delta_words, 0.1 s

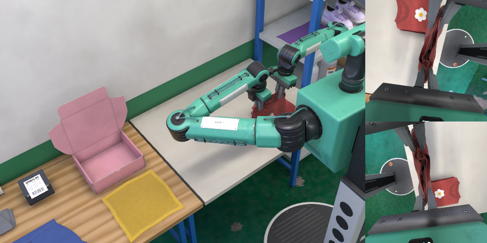R 318 1187 1386, -15 99 -3, -57 -6 82, 8. L 223 1189 1320, 9 99 12, 57 5 -82, 9. Base. Camera 2243, -6 69 73, 100 9 0

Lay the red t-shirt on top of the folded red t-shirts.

R right 0 tipaway 0 close 1 L right 0 tipaway 0 close 4 B500500500
